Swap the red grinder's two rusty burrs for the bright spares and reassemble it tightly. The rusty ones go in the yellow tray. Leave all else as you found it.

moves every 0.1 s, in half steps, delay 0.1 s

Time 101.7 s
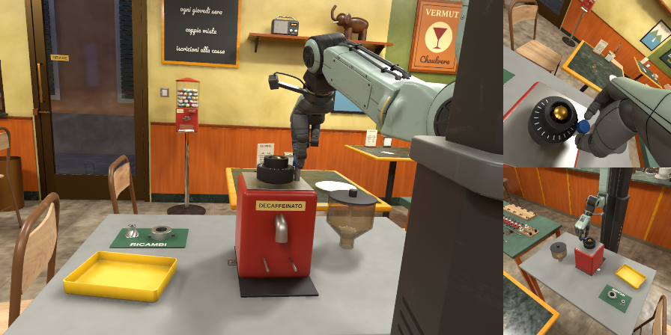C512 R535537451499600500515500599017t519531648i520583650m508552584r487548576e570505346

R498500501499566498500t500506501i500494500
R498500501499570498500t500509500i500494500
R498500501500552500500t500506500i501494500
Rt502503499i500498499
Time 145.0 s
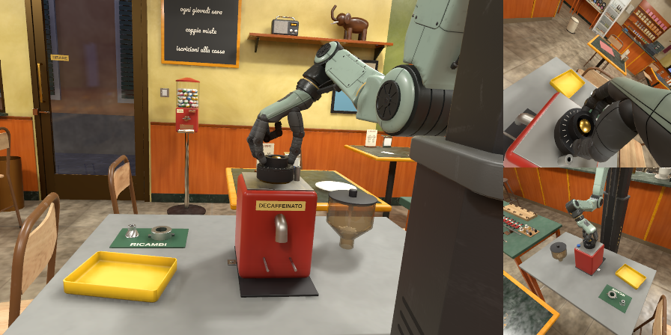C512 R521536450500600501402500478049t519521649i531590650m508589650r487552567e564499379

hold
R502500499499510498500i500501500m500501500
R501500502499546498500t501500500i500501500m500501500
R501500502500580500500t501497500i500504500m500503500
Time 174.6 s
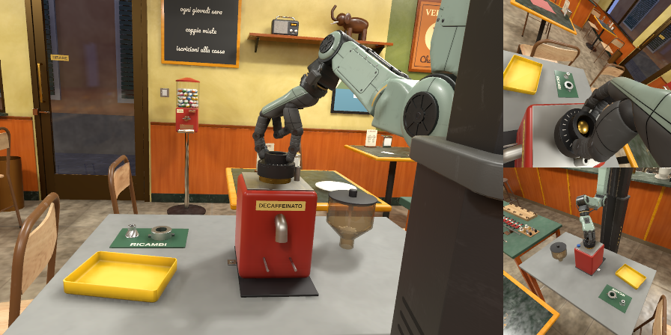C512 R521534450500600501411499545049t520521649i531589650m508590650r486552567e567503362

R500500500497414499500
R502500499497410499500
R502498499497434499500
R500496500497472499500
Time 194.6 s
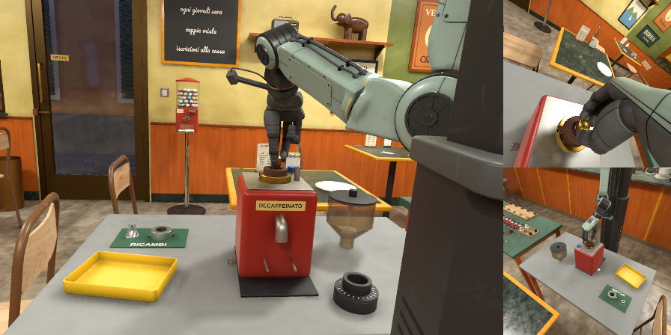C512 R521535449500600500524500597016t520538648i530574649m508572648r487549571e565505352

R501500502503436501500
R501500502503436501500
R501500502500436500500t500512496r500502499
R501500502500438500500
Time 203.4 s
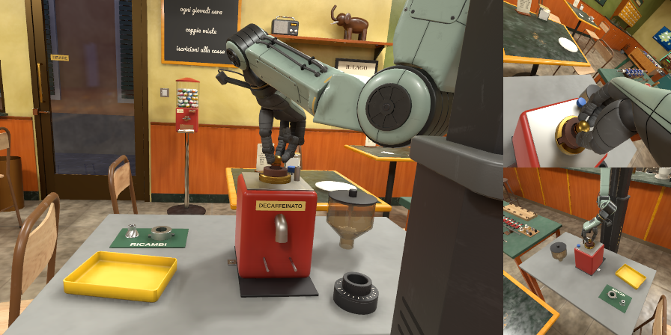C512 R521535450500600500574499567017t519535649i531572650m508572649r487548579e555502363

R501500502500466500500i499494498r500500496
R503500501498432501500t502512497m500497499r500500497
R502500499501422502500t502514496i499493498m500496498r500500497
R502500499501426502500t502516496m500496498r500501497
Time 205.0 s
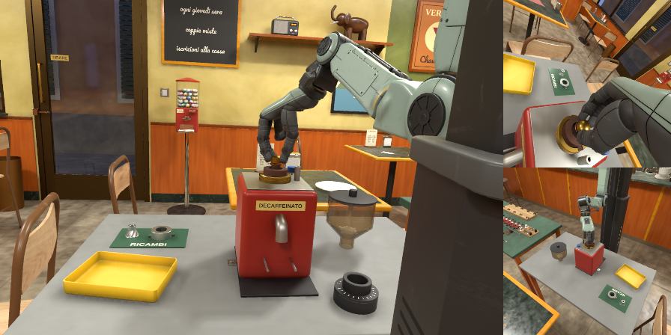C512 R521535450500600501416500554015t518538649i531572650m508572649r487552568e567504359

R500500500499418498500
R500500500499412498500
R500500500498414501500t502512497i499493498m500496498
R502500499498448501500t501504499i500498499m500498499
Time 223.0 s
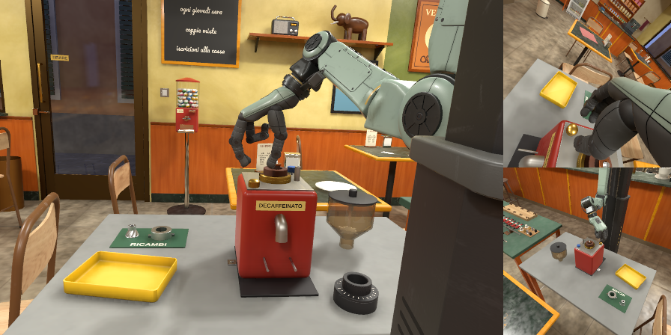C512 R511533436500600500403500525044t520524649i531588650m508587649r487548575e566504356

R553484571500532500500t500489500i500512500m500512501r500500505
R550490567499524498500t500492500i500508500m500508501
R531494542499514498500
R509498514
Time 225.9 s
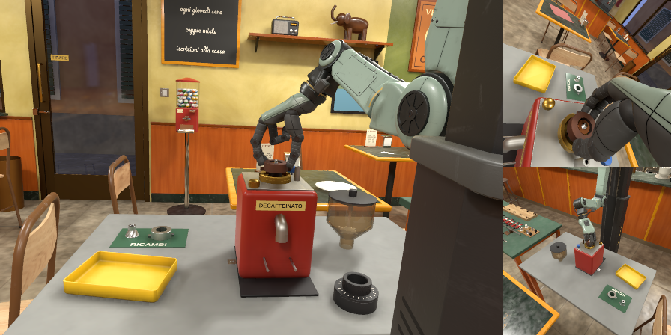C512 R521535450500600500409500542050t519521649i531591650m508591650r487550569e567504361

R500454500r500502498
R500458500
R500474500
hold
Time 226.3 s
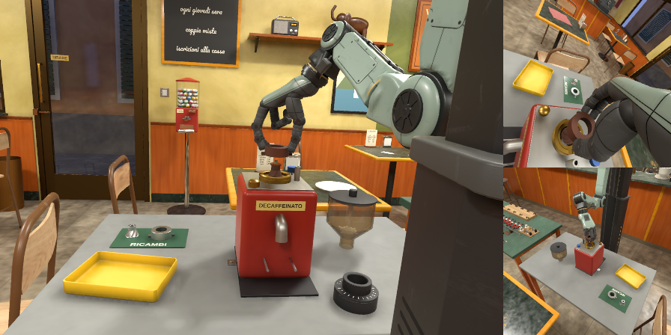C512 R521526450500600500409500542050t519521649i531591650m508591650r487552567e566503364

hold
hold
hold
R495462497
R485432494
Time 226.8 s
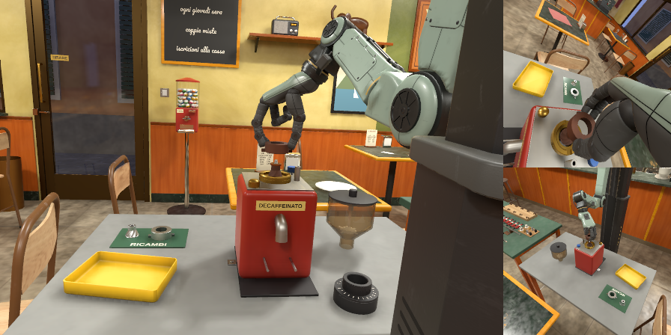C512 R521526449500600500409501542050t519521649i531591650m508591650r487552567e566503365

R468456487500502500500
R451504479
R437536475500502500500
R430550473
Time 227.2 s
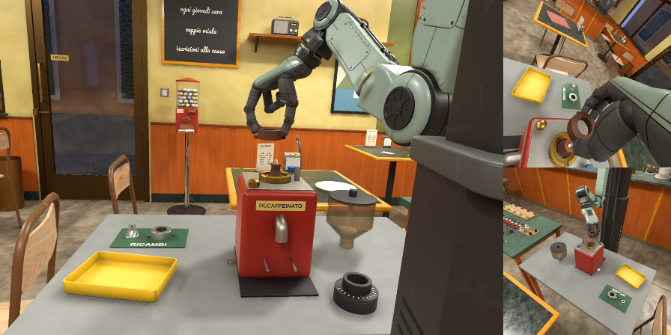C512 R513520446501600500410501543050t519521649i531591650m508591650r487552567e564503364

R425560471501502502500
R424564469
R424564469501502502500
R422564469
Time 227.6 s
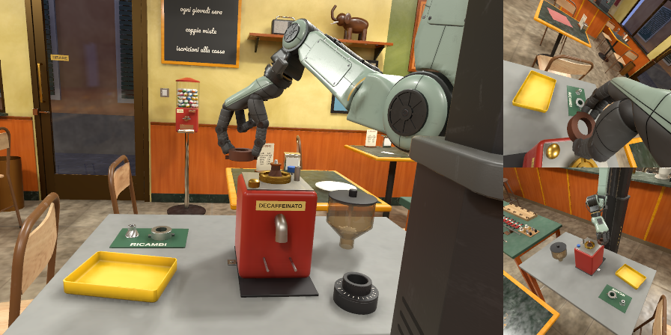C512 R498532441501600500410501544050t519521649i531591650m508591650r487552567e563504360

R422564469501502502500
R422564469
R423564471501502502500
R423564471
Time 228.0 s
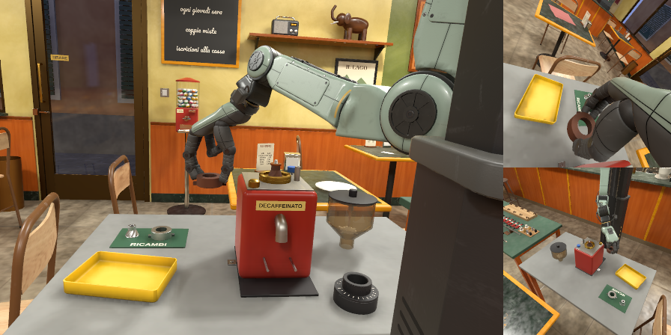C512 R481546434501600499411501546050t519521649i531591650m508591650r487552567e561504357

R422564469
R420564470503502501500
R420564470
R423562471
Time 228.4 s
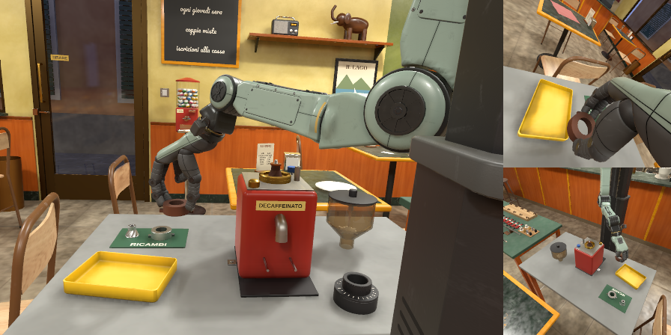C512 R462563427501600500412501547050t519521649i531591650m508591650r487552567e553502360

R423562471
R423562471501502504500
R427558472
R432554474
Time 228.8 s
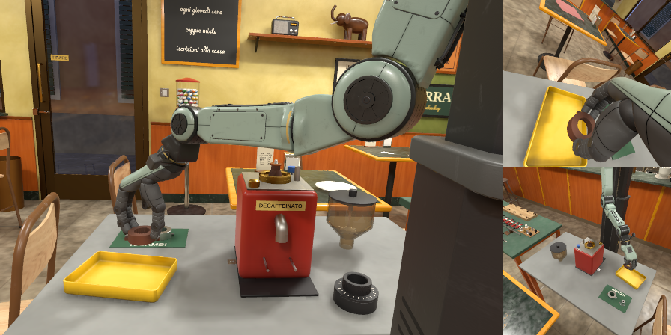C512 R445577421501600500412501548050t519521649i531591650m508591650r487552567e541499364

R452536483
R478512493
hold
R503496501
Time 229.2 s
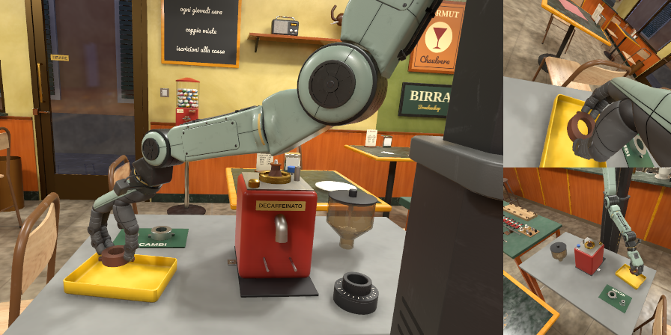C512 R436584417500600500412500548050t519521649i531591650m508591650r487552567e535496366

hold
hold
hold
R498500501
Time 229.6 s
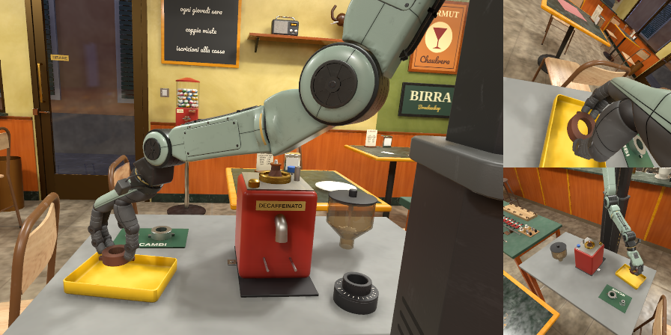C512 R437584418500600500412500548050t519521649i531591650m508591650r487552567e535496366

hold
hold
R500500500t502519496i499490498m500492498
R500520500
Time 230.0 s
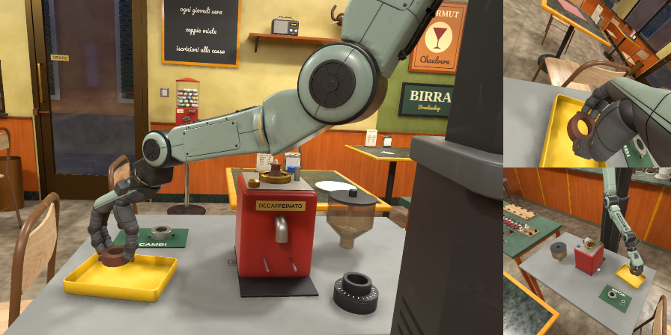C512 R436584418500600500412500548050t519521649i531591650m508591650r487552567e534496366

R500540500
R500550500
R501550502t502515498i499492499m500494499
R500536500t500505500i500497500m500498500
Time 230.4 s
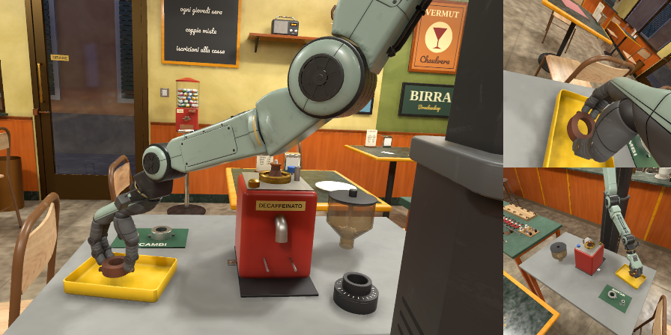C512 R436594418500600500412500548050t520522648i531591650m508591650r487552567e528493370

R502520499t500499500i500501500m500501500
R502508499
Ri500501500m500501500
Rt500499500i500501500m500501500
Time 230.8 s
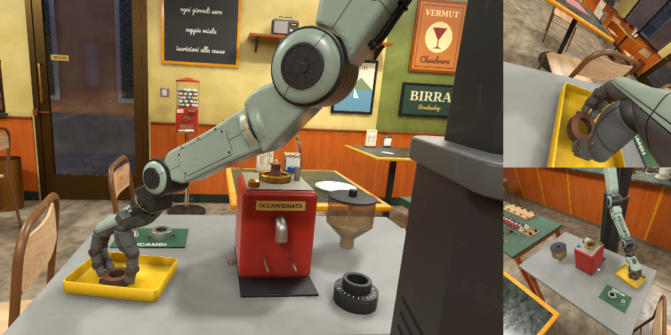C512 R436598418500600500412500548054t520519649i531593650m508592650r487552567e526491371

Rt500497500i500503500m500503500
Rt500496500i500504500m500504500
Ri500503500m500503500r500499501
Rt500499500i500501500r500498506
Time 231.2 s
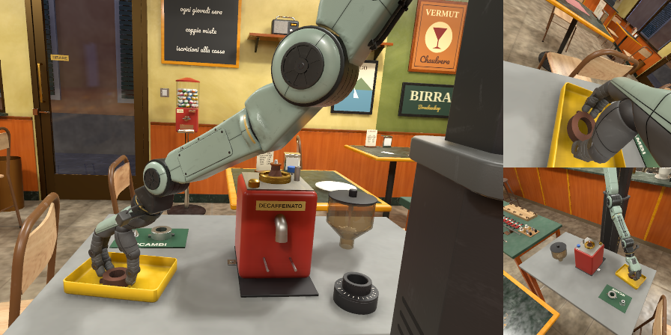C512 R436598418500600500412500548060t520517649i531596650m508595650r487552567e526491371

Rr500496508
Rr500497508
Rr500499506
R500486500r500500505
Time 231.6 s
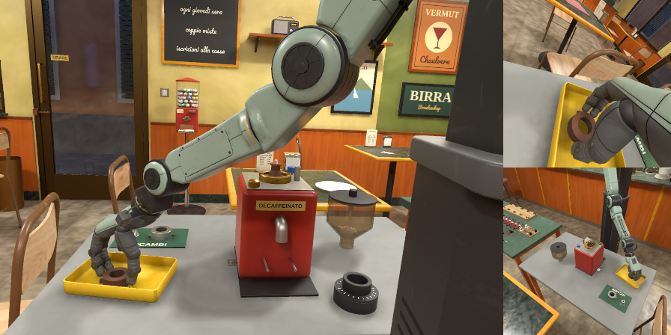C512 R436598418500600500412500548061t520516649i531596650m508596650r487548575e526491371

R500464500
R500444500t500504500i500496500m500496500
R502432499t500507500i500493500m500493500
R502428499t500510500i500490500m500490500
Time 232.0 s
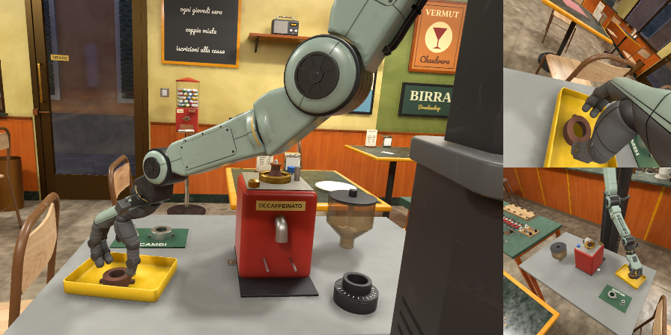C512 R436589418500600500412499548057t520518649i531595650m508594650r487548579e533496367

R505420503t500511500i500489500m500489500
R512412504499498498500t500502500i499498500m500499500
R529416511t500498500i500499500m500499500
R549428519498498501500t500499500i500497500m500497500
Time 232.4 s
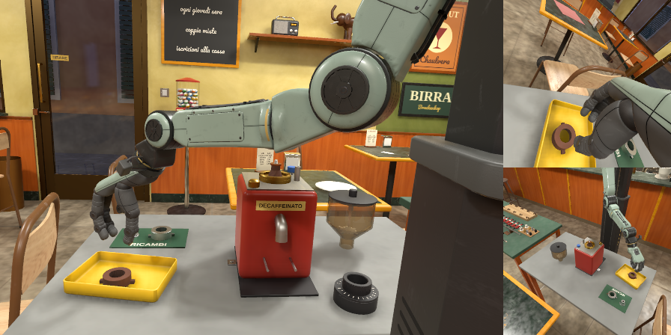C512 R439571418500600501412500547040t520527649i531585650m508586650r487548579e541499363

R566440526498498501500t500504500
R580448532499498498500m500497500
R588452536499498498500t500501500m500499500
R592454536t500507499i499496499m500496499r500500499
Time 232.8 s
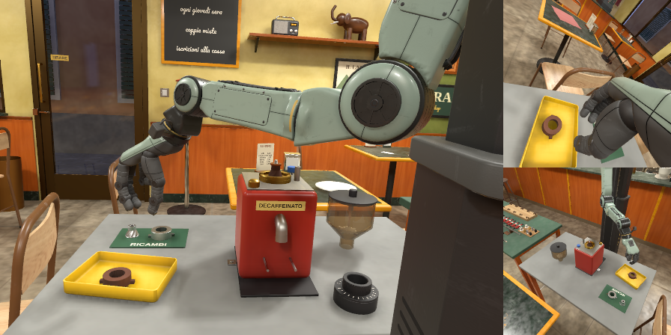C512 R454557424499600500411499546034t520529649i531582650m508582650r487548579e552502360

R592456536499498498500t500501500i499500500m500500499r500500501
R594456536i500501500m500501500
R595454538499498498500t500499500r500500501
R595456538
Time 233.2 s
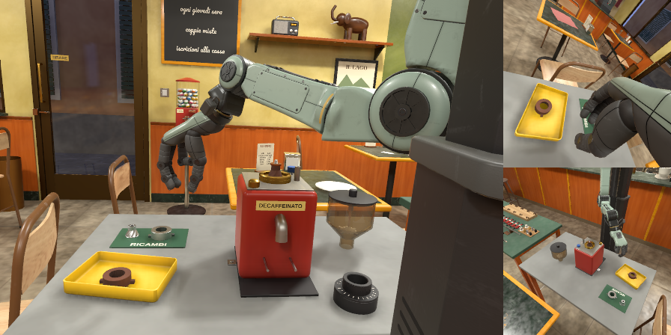C512 R474547432499600500411499545032t520531648i530581650m508581649r487548580e560504358

R594456540499498498500
R593456538
R595454538499498498500
R595454538
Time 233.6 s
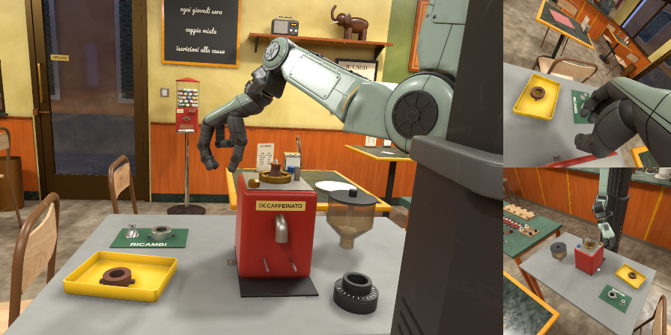C512 R495537439499600500410499543032t520531648i531582650m508582650r487548580e564504358

R589456538
R584462535
R576482531
R565508529499498498500
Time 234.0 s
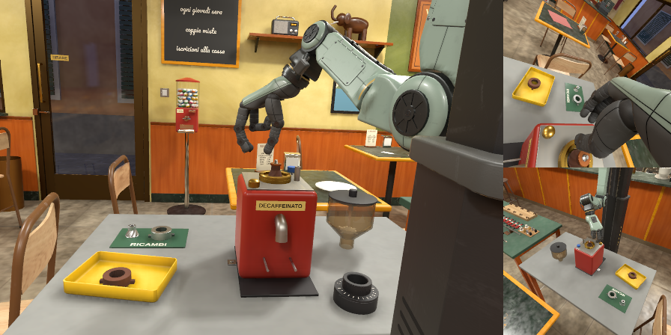C512 R514528446499600501410499543032t520531648i531582650m508582650r487548580e566504362

R542516519
R517508507499500498500
R503502501
hold
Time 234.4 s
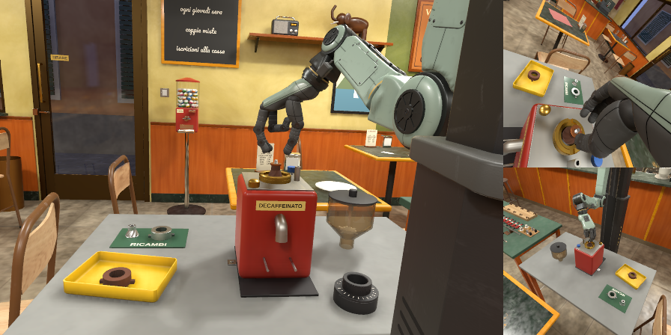C512 R521530449499600500409499542032t520531648i531582650m508582650r487548580e567503363

hold
R500514500
R502530499
R502538499
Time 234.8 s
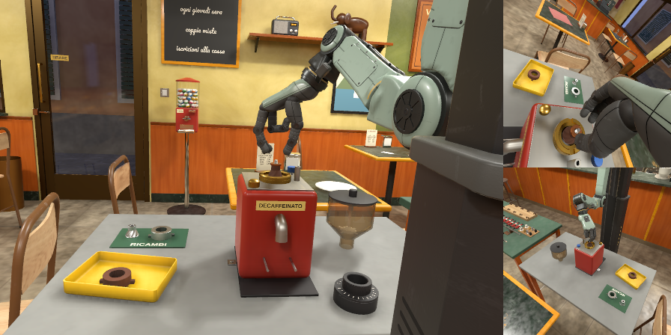C512 R521532449500600500409500542032t520531648i531582650m508582650r487548580e567504362

R502536499i500499500m500499500
R500532500t500503501i500496500m500496500
R500526500t500504500i500495500m500495500
R500514500t500504500i500495500m500495500
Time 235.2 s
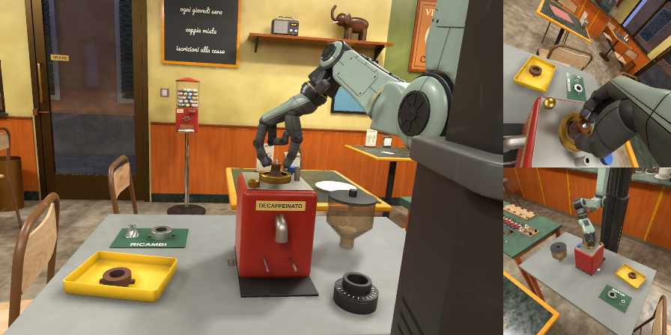C512 R521540449500600500409500542029t520532649i531580650m508580650r487548580e567504360

Rt500505500i500495500m500495500
R500500500i500495500m500495500
Rt500503500i500495500m500495500
Rt500504500i500495500m500495500
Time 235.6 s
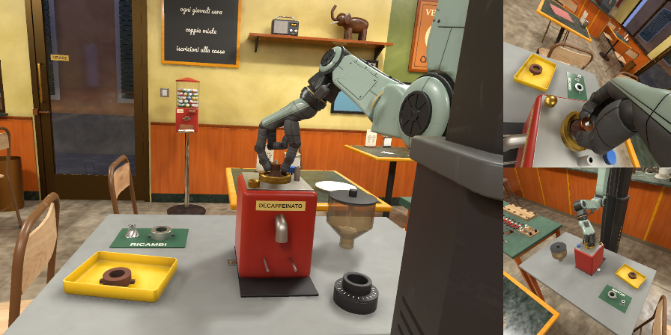C512 R521541449500600500409500542017t520537649i531574650m508574650r487548580e567504359

Rt500505500i500499500m500499500
Rt500503499i499498499m500498499r500500499
Rt500508497i499496498m500496497r500500497
Rt501513495i499492497m499493496r500500496
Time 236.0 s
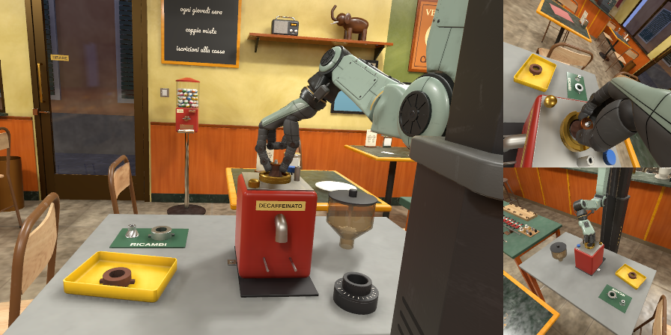C512 R521541449500600500409500542015t520538649i531572650m508573650r487548580e567504359

Rt501513496m499492497
R502498499r500500496
R502492499
R500484500r500500497
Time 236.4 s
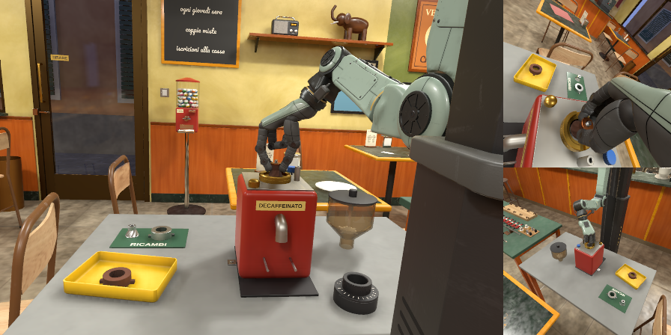C512 R521541450500600500409500542013t520540648i531571650m508572650r487548575e567504359

R500470500r500501497
R502460499
R502456499i498493498r500501497
R501456497
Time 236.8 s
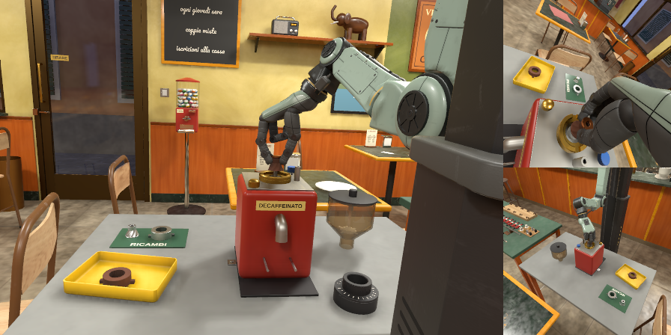C512 R521535450500600500409500542013t520540648i531571650m508572650r487549572e567504361

R499456498r500501497
R500462500
R500478500
R500492500r500502499
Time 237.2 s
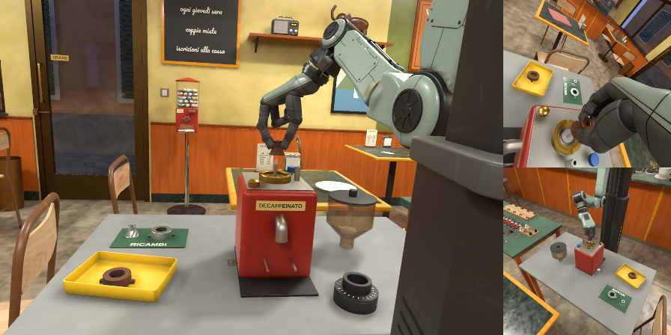C512 R522526449500600500409500542012t520540648i531572650m507571650r487550568e566503364

hold
hold
R463498483500518500500
R427498466500538500500
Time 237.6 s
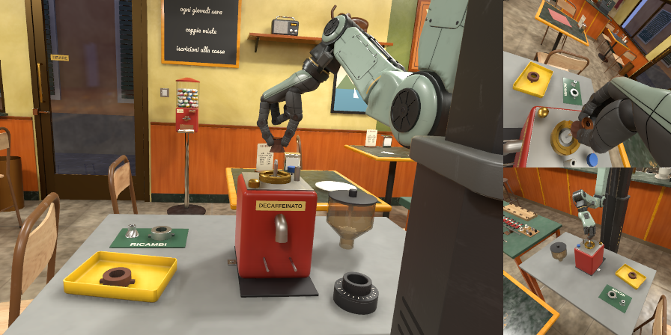C512 R521525449500600500410500544012t520540648i531571650m507571650r487552568e566503363

R412496458500544500500
R412494458500542500500
R418496462502540499500
R423498465503540501500
